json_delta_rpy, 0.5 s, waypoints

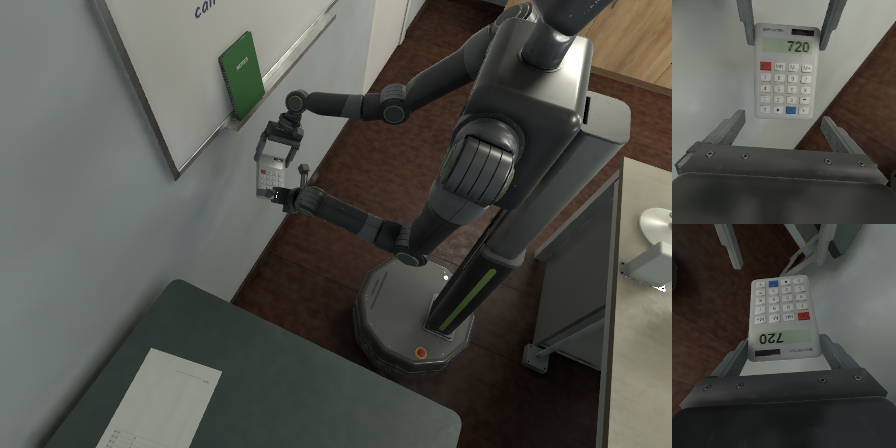R 647 31 143, 19 56 -81, 62 57 54, 99. L 572 135 123, 72 -27 -64, -66 -54 -52, 110. Camera 153 753 1113, 18 -51 -84, -91 -41 6

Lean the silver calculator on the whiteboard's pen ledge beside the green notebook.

{"right": {"position": {"x": 10.1, "y": -74.0, "z": 85.8}, "rotation": {"roll": -10.1, "pitch": -10.5, "yaw": 13.6}, "grip": 0.81}, "left": {"position": {"x": -48.0, "y": 14.4, "z": 36.4}, "rotation": {"roll": -5.7, "pitch": 1.6, "yaw": 3.7}}}
